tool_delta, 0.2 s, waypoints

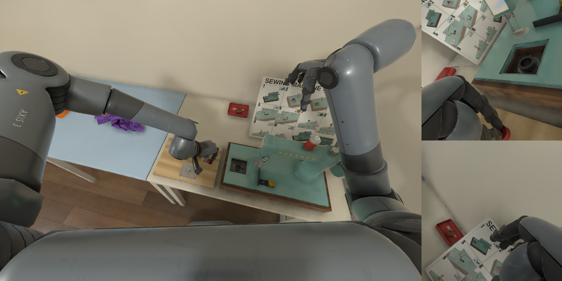R 275 334 394, 5 100 4, -8 -3 100, 96, tips 17 -13 122, 29 106 123, 6 107 125, -18 107 121. L -4 639 308, 1 100 -1, -78 0 -62, 0, tips 16 -40 123, 24 -54 125, 6 -44 68, -13 -41 60. Base. Camera 696, 0 84 54, 100 0 0

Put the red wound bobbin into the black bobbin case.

R500499500t500500500i500500500 L506494489500500500501t501497499i500503499m500500500r500500499 B500500500
